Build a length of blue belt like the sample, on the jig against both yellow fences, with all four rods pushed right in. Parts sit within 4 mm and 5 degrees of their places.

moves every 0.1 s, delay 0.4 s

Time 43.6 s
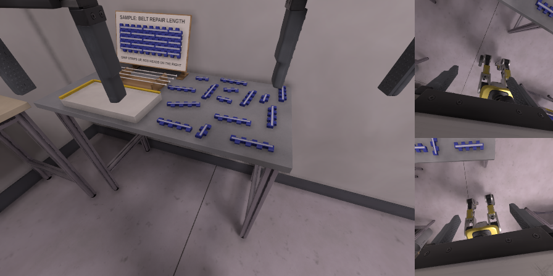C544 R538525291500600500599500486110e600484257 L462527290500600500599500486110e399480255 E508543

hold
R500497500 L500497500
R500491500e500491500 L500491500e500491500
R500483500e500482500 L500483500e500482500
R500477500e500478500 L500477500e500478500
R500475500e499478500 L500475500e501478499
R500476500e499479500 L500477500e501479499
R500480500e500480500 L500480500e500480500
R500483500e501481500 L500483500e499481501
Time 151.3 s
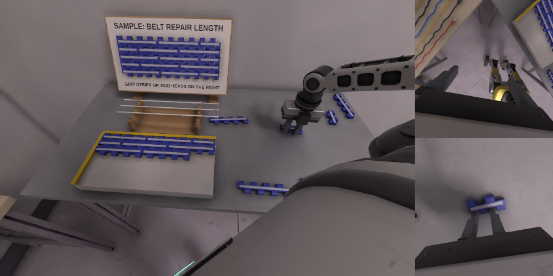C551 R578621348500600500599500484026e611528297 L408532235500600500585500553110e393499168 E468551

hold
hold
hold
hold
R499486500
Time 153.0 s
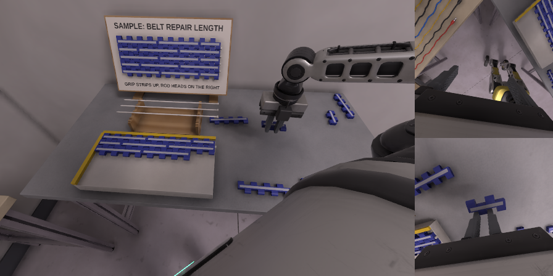C551 R545604332501600500599499488017e608532302 L408532235500600500585500553110e393499168 E468551

R451500476500498500500e459525528
R452500476
R452501476500498500500
R454505477
R459510480500499501500
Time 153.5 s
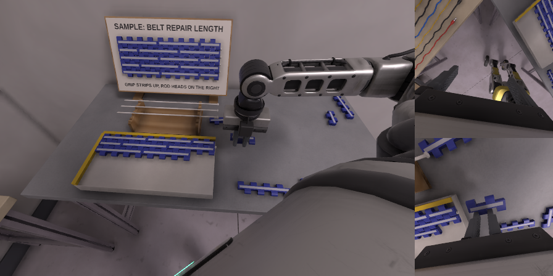C551 R521604320500600500599500490017e590546317 L408532235500600500585500553110e393499168 E468551

R474516487
R491519495
R499513499
hold
hold
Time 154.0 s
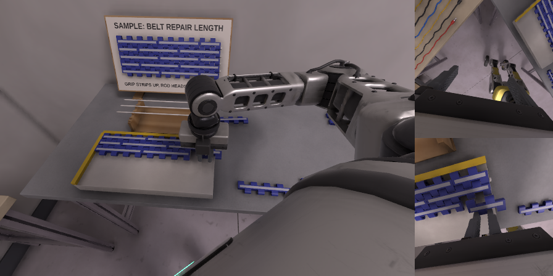C551 R496608308500600500600500493017e567557324 L408532235500600500585500553110e393499168 E468551

hold
R500501502
R499502504500499499500
R499502506
R500501507
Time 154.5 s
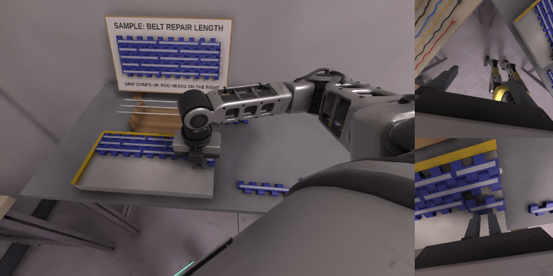C551 R496611308500600500600500493017e567559323 L408532235500600500585500553110e393499168 E468551

R500500508
R500500509
R500500506
R500500503500500500510
R500500502501500500509
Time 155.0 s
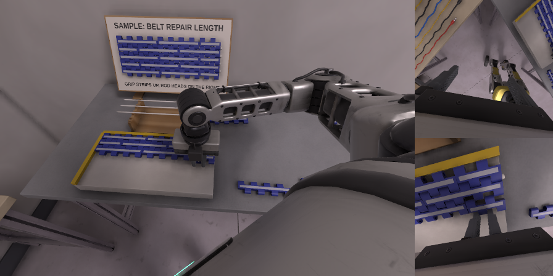C551 R496612311500600500600500494017e566558323 L408532235500600500585500553110e393499168 E468551

R500499501
R500496499500500500500
R499492498
R498486500500495499500
R496482503500490498500
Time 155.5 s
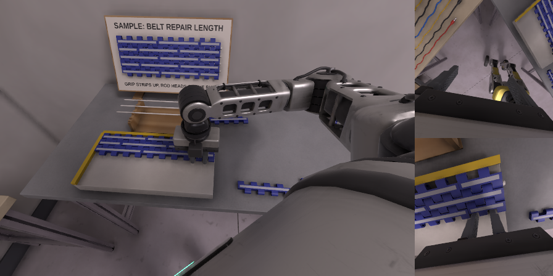C551 R496612313501600501600500494026e567558323 L408532235500600500585500553110e393499168 E468551

R490484510500486498500e487489507
R485489516500483497500
R483493520500482497500
R482497521500481497497
R481499521501481497500
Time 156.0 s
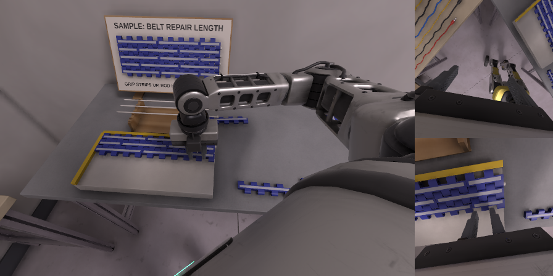C551 R493605314502600501600498507026e563555326 L408532235500600500585500553110e393499168 E468551

R481500521502481497500
R481500521502481497500
R482500521502482498500
R482500521502482498500
R481500522502481498497
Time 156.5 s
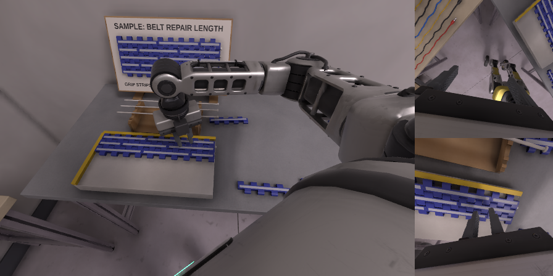C551 R483603326508600504591491541023e551552328 L408532235500600500585500553110e393499168 E468551

R481500521502481498500
R481500521502481498500
R481500521503481498500
R481499521503481498500
R481500521503481499500
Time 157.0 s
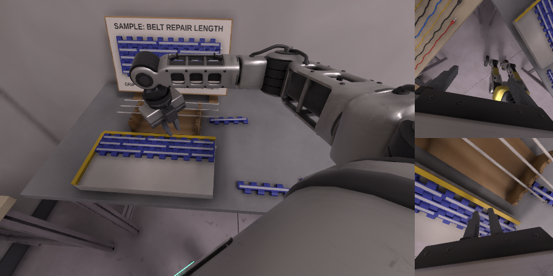C551 R472603338510599511568485572020e540549329 L408532235500600500585500553110e393499168 E468551

R482500521503481499500e484492498
R482500521503481499500e483491498
R481500521503482499500
R481501520503482500500
R483501519503483500500
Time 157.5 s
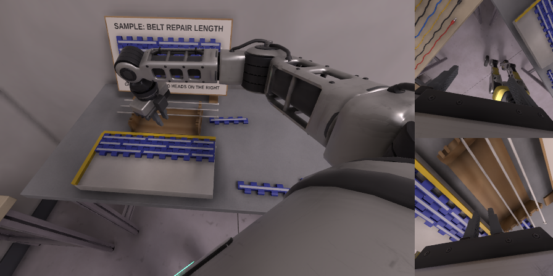C551 R462603350508598519537479591020e529546327 L408532235500600500585500553110e393499168 E468551

R487502515503486500500
R491503510502491500500
R496503505501495500500
hold
hold
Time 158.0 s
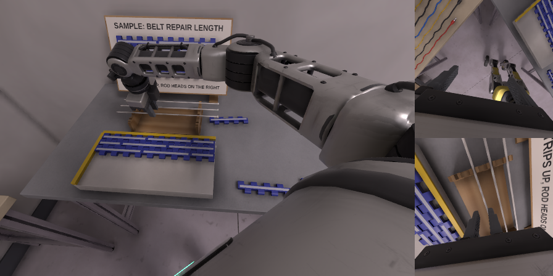C551 R453604359503597525510475596020e521543325 L408532235500600500585500553110e393499168 E468551

hold
R500507501
R500513502500501500500
R500514503
R500511503
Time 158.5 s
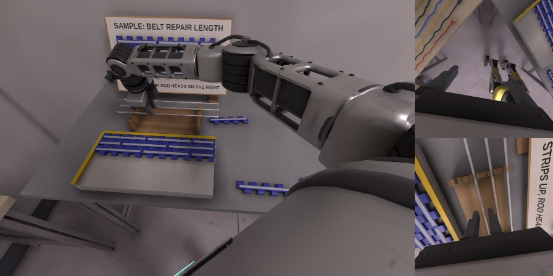C551 R452604360502597526506474596020e520544325 L408532235500600500585500553110e393499168 E468551

R500507502
R500504501
hold
hold
R500500500500500500480
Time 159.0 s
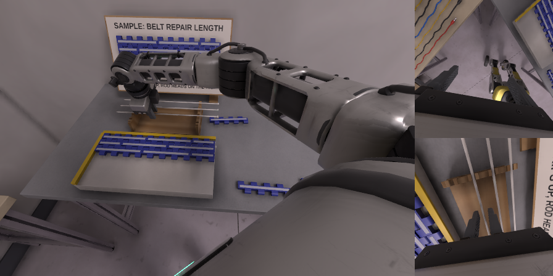C551 R452610362502597526507474596020e518547323 L408532235500600500585500553110e393499168 E468551

hold
hold
hold
hold
hold
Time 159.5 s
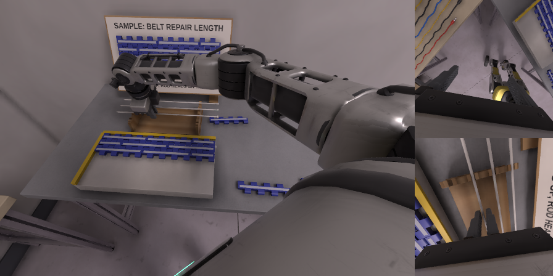C551 R452611362502597526507474596003e518547323 L408532235500600500585500553110e393499168 E468551

R506489497499500501500
R515480493498500501500
R530482486494500500500
R543491479490500500500e549497513
R550497476488500500500e555499510
R552499475488500501500e556502505
R552500475488500500500e553501501
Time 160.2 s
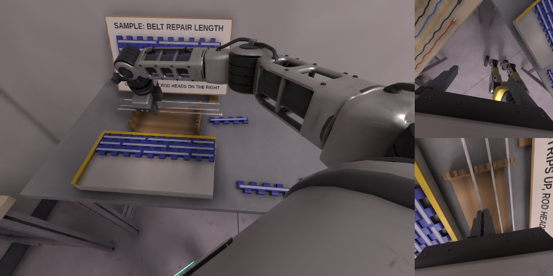C551 R462604357501598520507480598003e528545327 L408532235500600500585500553110e393499168 E468551

R551501475488500500500
R551501475488500500500
R551500475488500500500
R551500475488500500500
R551500476488500501500
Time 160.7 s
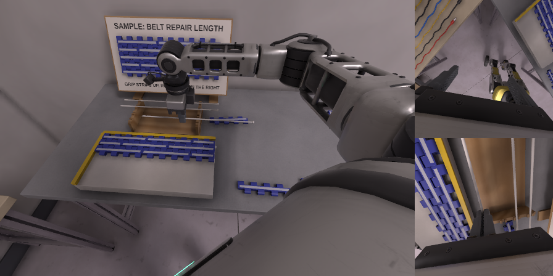C551 R489604344500600500507500600003e557545330 L408532235500600500585500553110e393499168 E468551

R552501476488500501500
R552500475488500500500
R551500475488500500500
R551500476488500501500
R551501476488500501500
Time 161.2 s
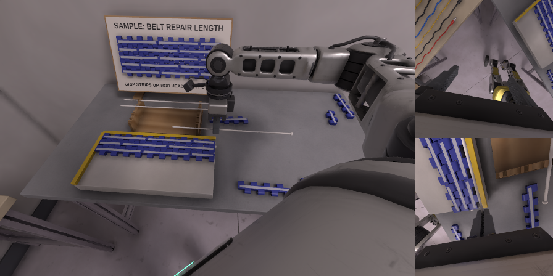C551 R515604332498598481507519598003e584543321 L408532235500600500585500553110e393499168 E468551

R549504476489500500500
R538515481493500500500
R524525487497500500500
R504521494
R489511499
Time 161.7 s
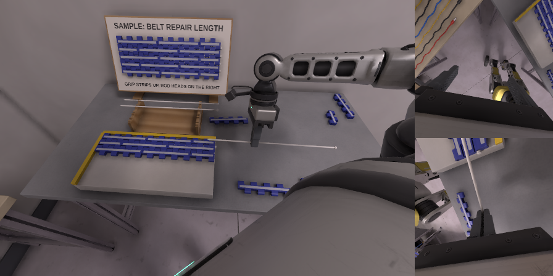C551 R542605319497592461506540592003e604535306 L408532235500600500585500553110e393499168 E468551

R488504501
hold
hold
hold
R498500500
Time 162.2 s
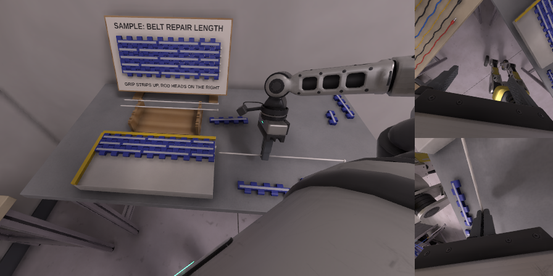C551 R545613316497591458506542590003e605536306 L408532235500600500585500553110e393499168 E468551

R495501500500499500500
R493501500
R493501500
R493500500
R492500501
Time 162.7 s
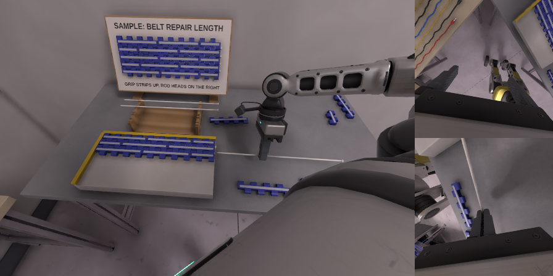C551 R544613316497591458506542591003e604537306 L408532235500600500585500553110e393499168 E468551

hold
hold
hold
hold
R489500500
